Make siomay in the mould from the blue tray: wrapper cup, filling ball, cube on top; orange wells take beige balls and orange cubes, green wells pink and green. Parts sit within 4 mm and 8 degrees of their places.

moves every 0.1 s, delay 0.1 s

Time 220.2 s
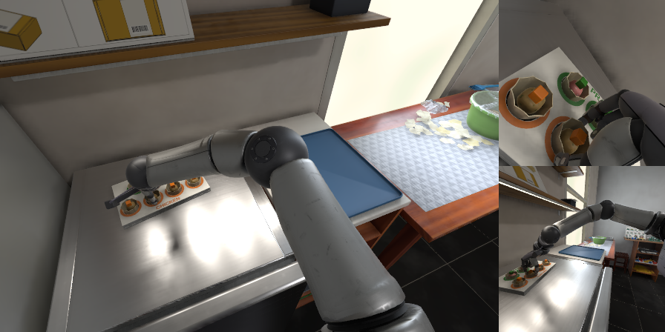C545 R431631354500600500451500587023t512515604i512564605m505537559r492534552e509556313

hold
hold
R499499500
R499499501
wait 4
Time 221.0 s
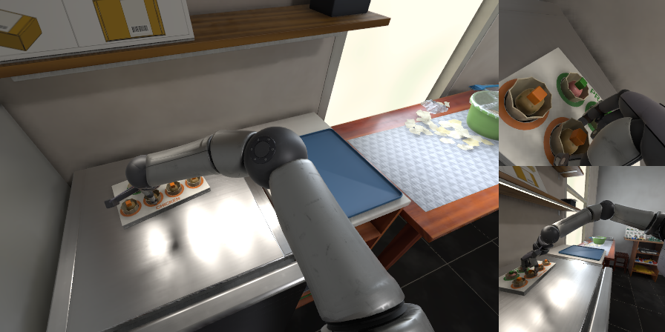C545 R431631355500600500451500587023t512514604i512563605m505537558r492534552e509557313

R500500499t500501500i500499500
Rt500499500i500501500
R500498499t500498500i500503500
R500490499t500497500i500504500
R501480501t500495500i500505500e505494501
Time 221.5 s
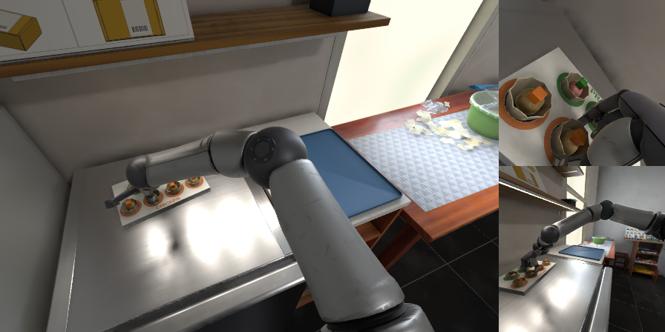C545 R431631355500600500451500587025t512513604i512565605m505537558r492534552e509557313

R504470509t500488500i500512500m500500502r500500502e509491501
R509465520t500485500i500515500m500500503e512492502
R515471534r500500503e513499504
R519482544m500500502e509510507
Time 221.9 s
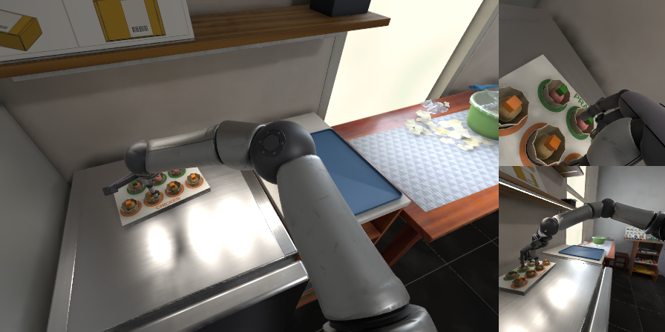C545 R433621360500600500451500587048t512498604i512581605m505537561r492534554e512554314

R522493551
R522499551
R519505543t500499500
R515509532
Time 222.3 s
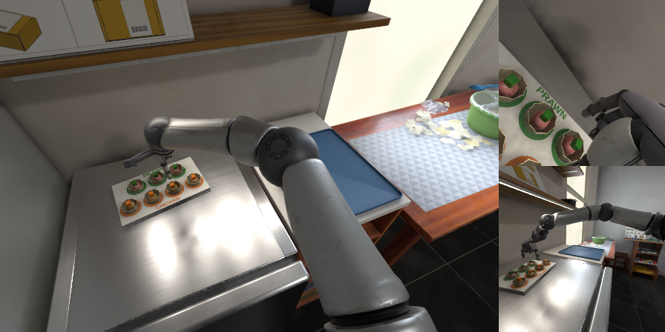C545 R439620374500600500451500587051t512496604i512582605m505537562r492534555e514558315

R509508519
hold
hold
hold
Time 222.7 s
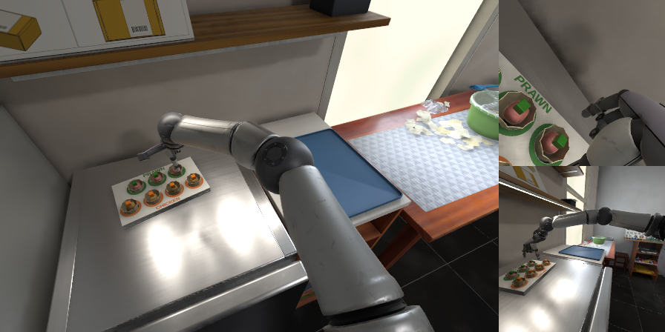C545 R442622381500600500451500587052t512495604i512582605m505537562r492534555e513564316

hold
R499511499t501505500i501495500
R499522498t501513500i501488500
R499526498t500513500i500488500
R499522498t500512500i500488500
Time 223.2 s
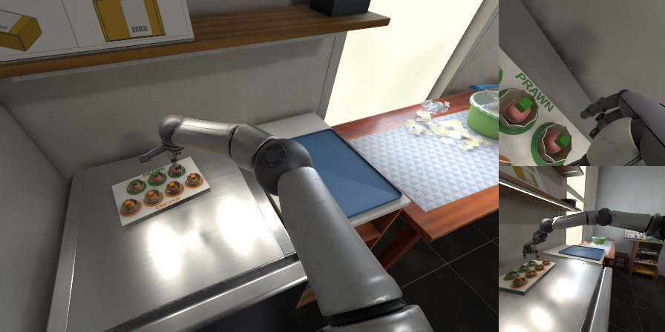C545 R442625381500600500451500587043t513500604i513577605m505537562r492534555e513565316

R499513499t500512500i500489500
Rt500503500i500497500
R500502499t500503500i500497500m500500498r500500498
Rt500502500i500497500
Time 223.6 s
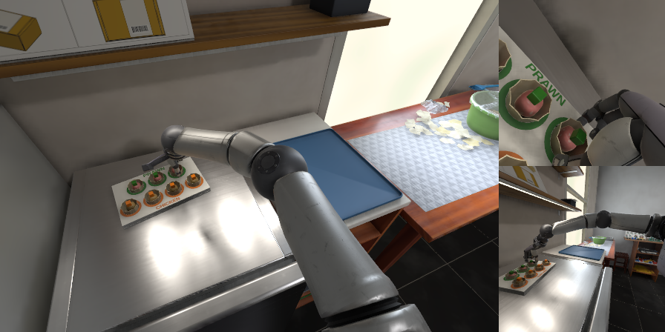C545 R442631381500600500451500587025t513513605i513565605m505537562r492534555e512568316

Rt500503500m500500497r500500497
Rt500504500i500496500
Rt500505499
Ri500496499m500500499
hold
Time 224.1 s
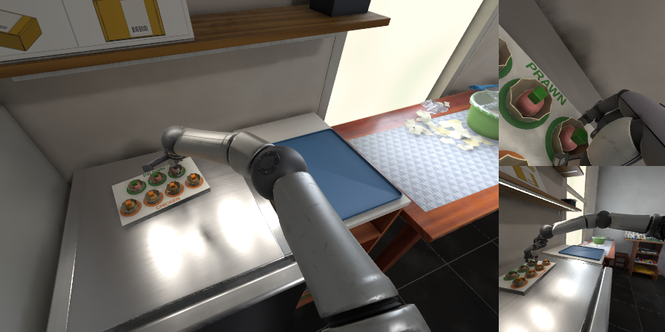C545 R442631381500600500451500587023t513514604i512564606m505537559r492534552e512568316

Rt500504500i501495499
Ri501496500
hold
hold
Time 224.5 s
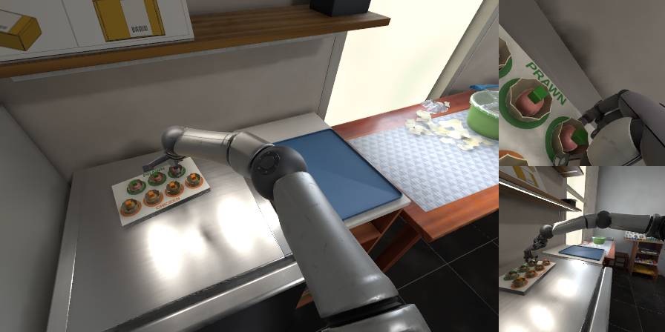C545 R442631381500600500451500587023t513514604i513563605m505537558r492534552e512568316

hold
R500499498
R501499498
hold
R501499498
hold
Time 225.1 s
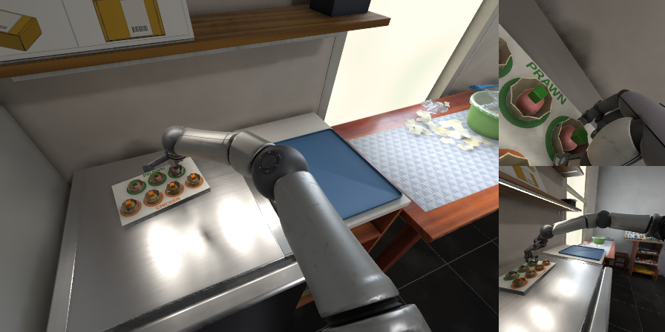C545 R442631381500600500451500587023t513514605i513563606m505537558r492534552e512568316

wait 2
Rt500503500i500497500
R500500499t500501500i500499500
Rt500499500i500501500
R500498499t500498500i500502500
R500487499t500496500i500503500
R501472498t500495500i500504500e507488501
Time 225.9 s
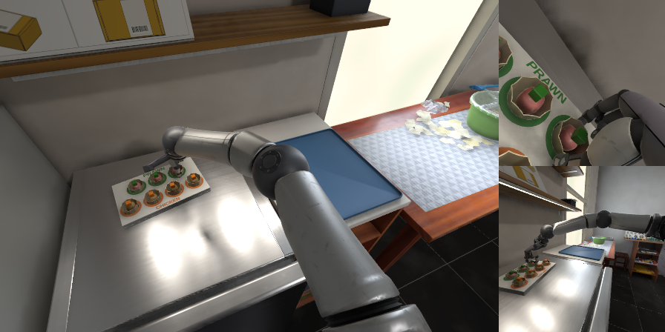C545 R443631381500600500451500587025t513513605i513565606m505537558r492534552e512567316

R506455497500501500500t500490500i500510500m500500502r500500502
R515445495500502500500t500492500m500500503
R531447491500504500500m500500503r500500503
R547457487500506500500m500500502
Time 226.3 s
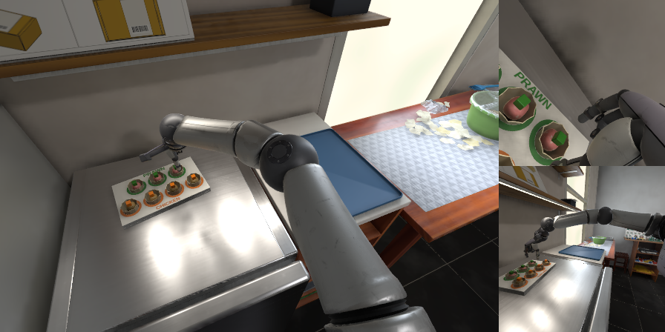C545 R445618380500600500453500588039t512504605i513574606m505537560r492534554e519558316

R561471484500508500500e562465497
R568483482500509500500m500500501e567473493
R571491481499510500500e568481490
R572495480499510500500
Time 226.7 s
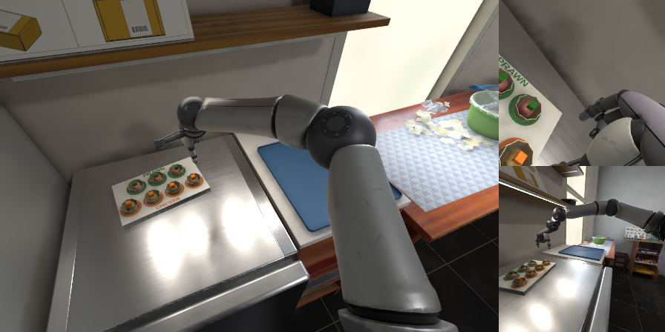C545 R461609376500600501459499591041t512503605i513575606m505537562r492534555e534549315

R573496480499510499500
R573496480500509499500
R572496480500509499500e565503475
R568496481500509500500
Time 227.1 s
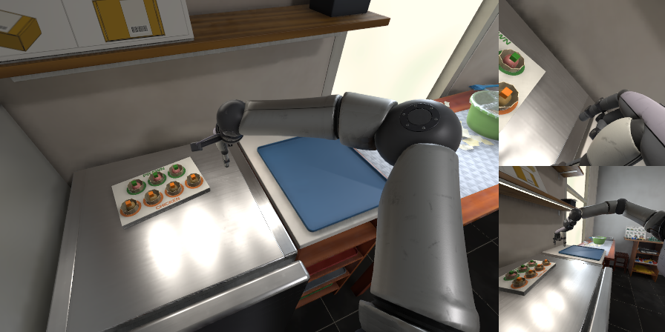C545 R485607371500600501469499595041t512502605i513575606m505537562r492534555e555545310

R549497486499507500500
hold
hold
R501500498
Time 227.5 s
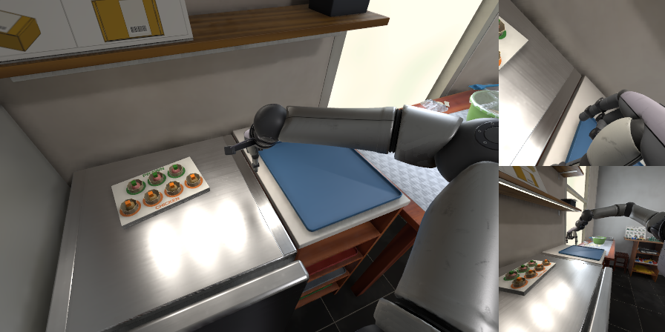C545 R502606366499600500477500597041t512502605i513575606m505537562r492534555e571547303

hold
hold
hold
hold
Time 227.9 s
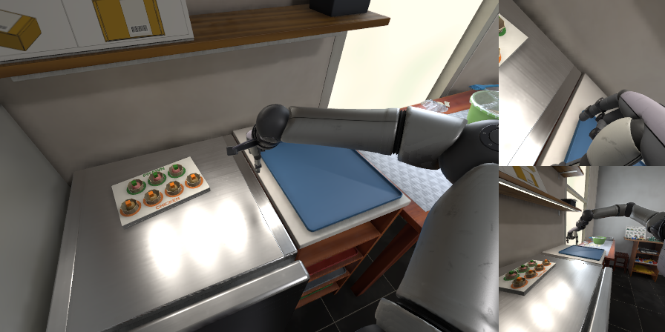C545 R503606366500600500477500597041t512502605i513575606m505537562r492534555e571547303

hold
hold
hold
hold
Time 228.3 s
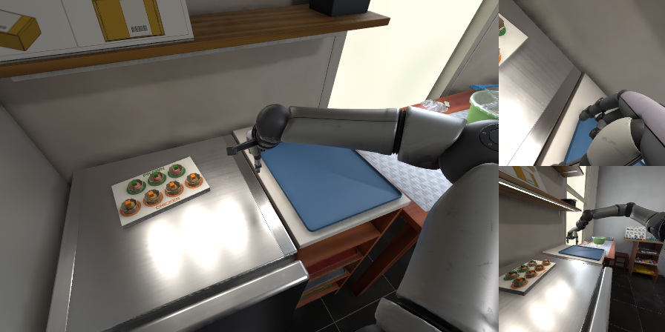C545 R503606366500600500477500597041t512502605i513575606m505537562r492534555e571547303

hold
hold
hold
hold
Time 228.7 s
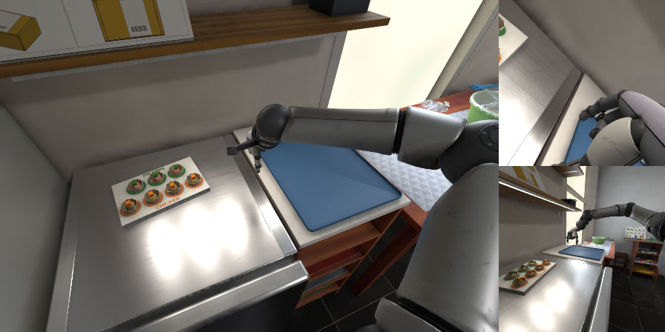C545 R503606366500600500477500597041t512502605i513575606m505537562r492534555e571547303

done
